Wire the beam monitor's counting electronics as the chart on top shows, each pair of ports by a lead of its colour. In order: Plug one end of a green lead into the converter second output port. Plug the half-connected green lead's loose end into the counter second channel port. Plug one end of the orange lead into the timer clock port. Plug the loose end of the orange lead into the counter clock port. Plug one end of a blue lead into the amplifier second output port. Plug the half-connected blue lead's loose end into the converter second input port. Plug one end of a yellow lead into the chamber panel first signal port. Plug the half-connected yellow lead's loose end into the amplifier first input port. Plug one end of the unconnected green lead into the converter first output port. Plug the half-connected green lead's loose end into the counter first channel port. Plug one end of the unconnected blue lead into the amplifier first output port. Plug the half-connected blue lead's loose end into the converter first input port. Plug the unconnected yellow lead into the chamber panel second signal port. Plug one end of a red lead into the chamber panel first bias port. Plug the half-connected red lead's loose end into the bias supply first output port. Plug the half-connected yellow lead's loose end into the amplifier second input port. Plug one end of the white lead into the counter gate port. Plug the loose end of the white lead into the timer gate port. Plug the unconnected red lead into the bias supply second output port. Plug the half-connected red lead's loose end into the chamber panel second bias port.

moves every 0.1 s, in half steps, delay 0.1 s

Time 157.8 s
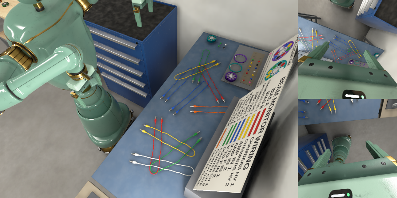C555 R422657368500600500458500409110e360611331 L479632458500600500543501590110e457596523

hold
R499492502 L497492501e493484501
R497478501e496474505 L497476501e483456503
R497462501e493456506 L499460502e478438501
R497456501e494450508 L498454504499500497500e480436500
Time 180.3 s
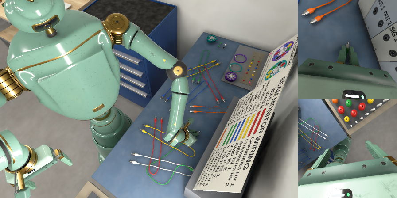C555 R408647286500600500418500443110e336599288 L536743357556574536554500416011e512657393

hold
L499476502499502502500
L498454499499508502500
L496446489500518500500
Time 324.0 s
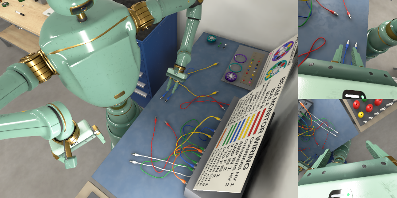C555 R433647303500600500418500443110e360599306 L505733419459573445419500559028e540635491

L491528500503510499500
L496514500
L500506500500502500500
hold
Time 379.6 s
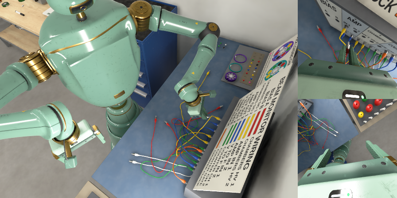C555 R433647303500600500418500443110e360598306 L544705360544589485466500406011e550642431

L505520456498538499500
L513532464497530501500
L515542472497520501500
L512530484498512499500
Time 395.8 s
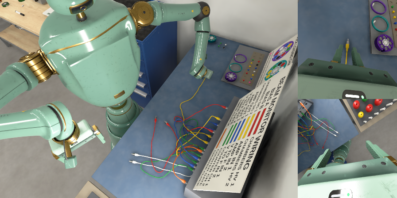C555 R433647303500600500418500443110e360598306 L566737458541573555580500440028e547642474

L501500503500498500500
L503502504499496502500
L505506504499494502500
L505506504498492499500
L504506506498492499500
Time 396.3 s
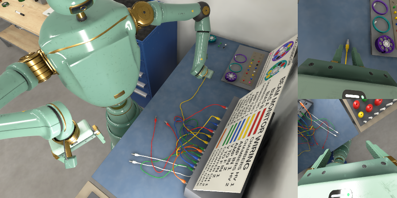C555 R433647303500600500418500443110e360598306 L566738459538574556582501443028e547642473

L504506506499492502500
L504506506499494502500
L504506506
L504506506500498500500
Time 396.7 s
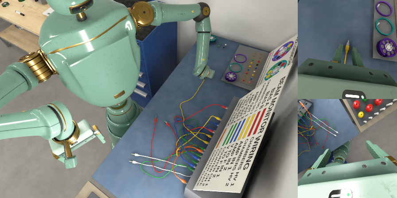C555 R433647303500600500418500443110e360598306 L567739460535574557585500447028e547642473

L504506506
L504506506
L503506508
L504506506
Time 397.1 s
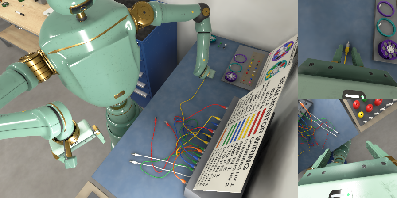C555 R433647303500600500418500443110e360598306 L568741461535574557585501448028e547643473

L503506504
L501508503
L499508502
L499508502
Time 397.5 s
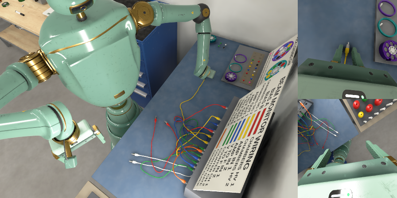C555 R433647303500600500418500443110e360598306 L569742462535574557585500448028e547644472

L499500502
hold
L500500500
hold
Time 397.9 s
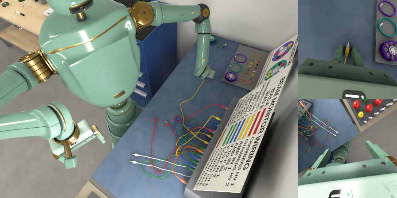C555 R433647303500600500418500443110e360598306 L569742462535574557585500448028e547644473

hold
hold
L500500500498500499472
hold
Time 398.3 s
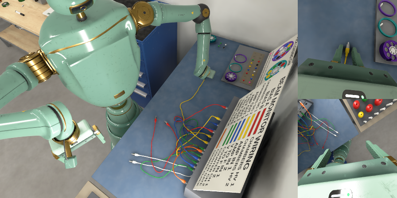C555 R433647303500600500418500443110e360598306 L569742462535574557585500448023e547644473

hold
hold
hold
hold
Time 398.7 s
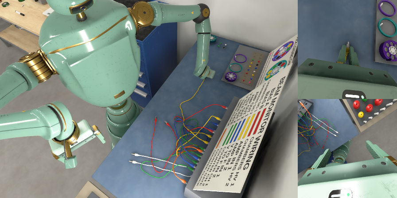C555 R433647303500600500418500443110e360598306 L569742462535574557585500448011e547644473

L499476502499506502500
L499452497499512502500
L494440475500520500500
L488438450503528499500
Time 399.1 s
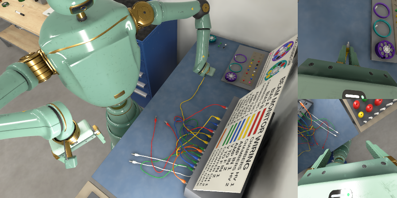C555 R433647304500600500418500443110e360598306 L568734460540575553580500440011e546638477

L485446429502534501500
L484456417500536500500
L480460411500536500500
L480460411500536500500
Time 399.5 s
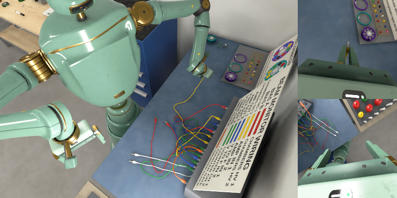C555 R433647303500600500418500443110e360598306 L565723443552575541562500421011e547638475

L480462411500536500500
L480464411500536500500
L479468413500536500500
L480470411498538499500
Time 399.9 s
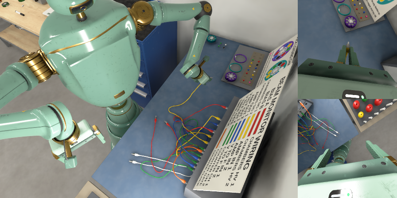C555 R433647303500600500418500443110e360598306 L561716427560575528542501409011e549640471

L479474413498538499500
L479476413500536500500
L480480416500536500500e507508457
L480484416498536499500
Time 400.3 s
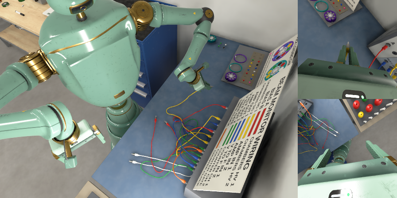C555 R433647303500600500418500443110e360598306 L556710405566575508511501401011e550643460

L480486416498536499500
L478488415500538500500
L478492415500538500500
L477494416498536499500
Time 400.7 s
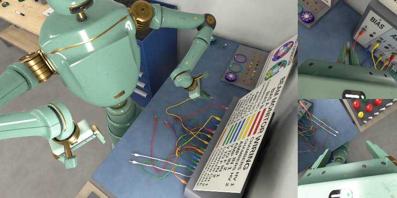C555 R433647303500600500418500443110e360598306 L552708387566574490484501401011e551646451

L479494417497536501500
L479496417499538502500
L481500418500538500500
L488506422498536499500
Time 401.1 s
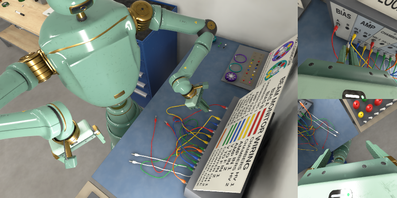C555 R433647303500600500418500443110e360598306 L548708368561575473458501409011e550647442

L505522438497528501500
L518532458499520502500
L516526479500512500500
L509512495
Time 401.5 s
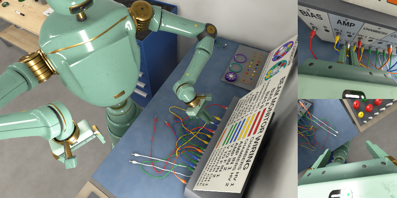C555 R433647303500600500418500443110e360598306 L551713358556575463444501417011e550648439

L504504502
hold
hold
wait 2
L510500493500498500500
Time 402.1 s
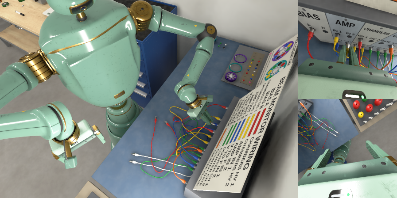C555 R433647303500600500418500443110e360598306 L551713358556574463444501417011e550648439

L522500486500496500500
L520498485
L516498490
L512498493497500501500
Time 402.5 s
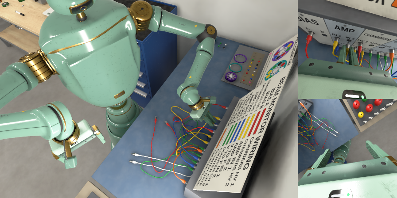C555 R433647303500600500418500443110e360598306 L555714356556575464446501416011e550648437

L512498493
L518500491
L518500491
L518500491
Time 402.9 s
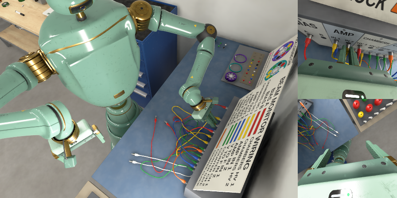C555 R432647304500600500418500443110e360598306 L556713355555575464445500416011e550648437

L514500493
L514500493
hold
hold
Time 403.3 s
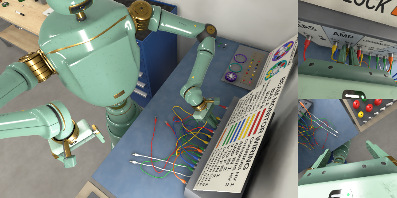C555 R432647304500600500418500443110e360598306 L557713354555575464445500416011e550647437

L508500497e502494496
L502500501497500496517
hold
L500500500
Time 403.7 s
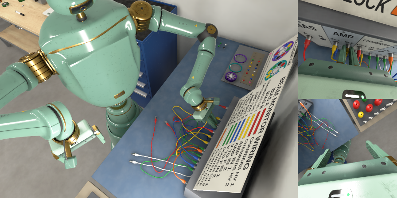C555 R433647303500600500418500443110e360598306 L557714354556575463445499416028e550647437

hold
L496494503
L486480511500506500500
L472464518500514500500
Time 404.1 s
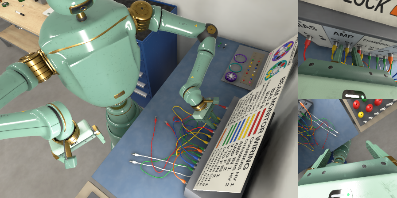C555 R433647303500600500418500443110e360598306 L556712355555574462444499417028e550646438

L457460515500524500500
L448466507500530500500
L446480497500536500500
L450492488500538500500
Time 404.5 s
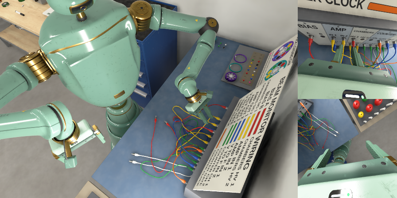C555 R433647303500600500418500443110e360598306 L545705356546574451427500431028e552643444

L454498485500538500500
L452500484500538500500
L452502484500538500500
L452502484500538500500
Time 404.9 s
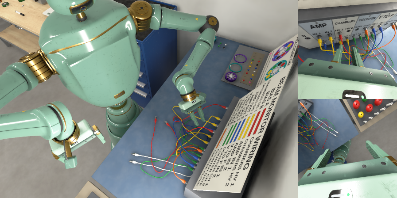C555 R433647303500600500418500443110e360598306 L535705353531574440411500454028e552642445

L452502484500538500500
L452502484499538502500
L452502484499538502500
L454504485500538500500
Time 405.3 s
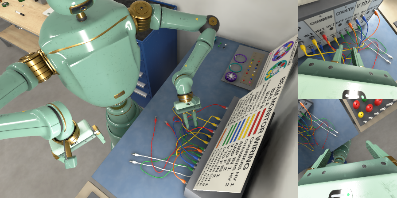C555 R433647303500600500418500443110e360598306 L525706349513574434402500481028e552641443

L454504485500538500500
L454506485500538500500
L453506487499538502500
L456508486499538502500
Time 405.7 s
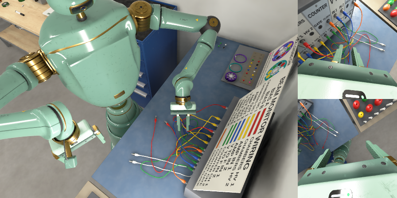C555 R433647303500600500418500443110e360598306 L515707345493574433401500510028e552639439

L455510488500538500500
L455510488500538500500
L456510486500538500500
L454512485500538500500
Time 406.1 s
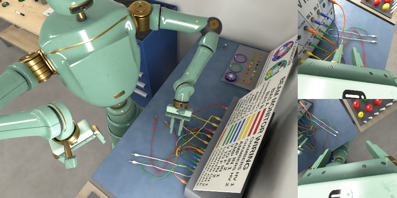C555 R433647303500600500418500443110e360598306 L505710342474574438408500538028e552635430

L455514488500538500500
L455514488500538500500
L456514486500538500500
L460514486498538499500e436420382
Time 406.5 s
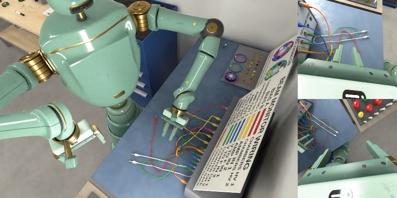C555 R433647304500600500418500443110e360598306 L494713339457573447422499563028e546623411

L464512487498534499500e442456411
L463514494503530499500e461492446
L464518496503532499500e467508458
L461520493502536501500e463516456
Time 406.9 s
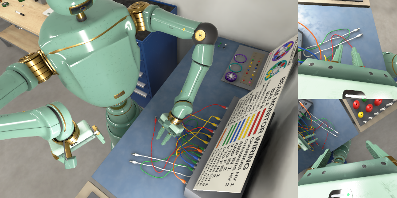C555 R433647303500600500418500443110e360599306 L487716336447573457437500578028e538618398

L457522489502538501500e460522457
L455522488501538498500e460528459
L455520488500536500500e462534464
L457520489500536500500e462538469
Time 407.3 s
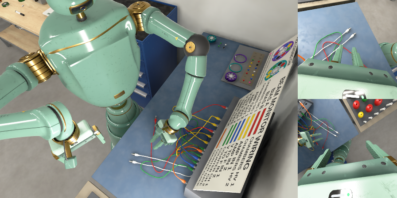C555 R433647303500600500418500443110e360598306 L477721333436573476464500593028e528624387

L457522489500538500500e457544469
L457522489500538500500e457548473
L457524489500538500500e455554479
L457528489500538500500e446562479
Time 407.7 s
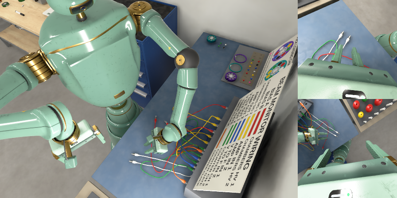C555 R433647303500600500418500443110e360598306 L468727330432573495493500600028e518635381

L460534492500534500500e441568484
L464544496500526500500e440574492
L474542499498518499500e450564499
L487528500e471538502
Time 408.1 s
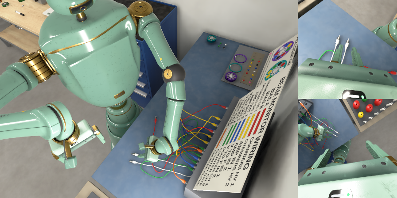C555 R433647303500600500418500443110e360598306 L460735329432573509514500599028e506649379

L496512500500502500500e488516503
Le499506502
hold
hold
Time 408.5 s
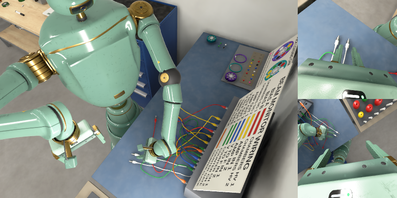C555 R433647303500600500418500443110e360599306 L460737329432573510515500599028e504652379

hold
L499500502
L495502502499502497500
L490504502
L491506500
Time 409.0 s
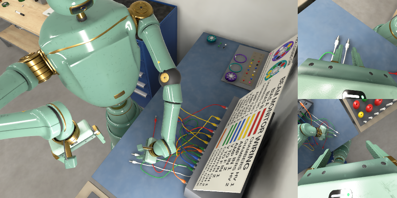C555 R433647303500600500418500443110e360599306 L459737329433574510516500599028e504652379

L493506501500502500500e491514505
L492506503501504498500e491514505
L492506503e492510503
L490506502e495508502
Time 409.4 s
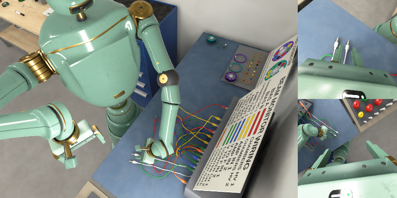C555 R433647303500600500418500443110e360599306 L457739329434574512517500598028e502654379

L490506502e496510503
L491506500e493510506
L493504501e494508504
L492506503e496508503
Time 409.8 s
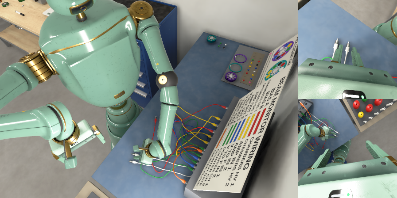C555 R433647303500600500418500443110e360598306 L456740329434574512517500598028e500656380

L492508503e496508503
L495506502e495508502
L497506501
L499508502
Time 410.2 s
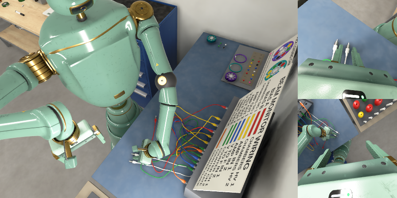C555 R433647303500600500418500443110e360599306 L454742329434574512517500598028e500658380

L499508502
L500508500
L500500500
hold
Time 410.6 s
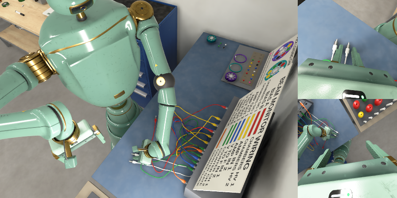C555 R433647304500600500418500443110e360598306 L454743330434574512517500598028e498659381

hold
hold
hold
hold
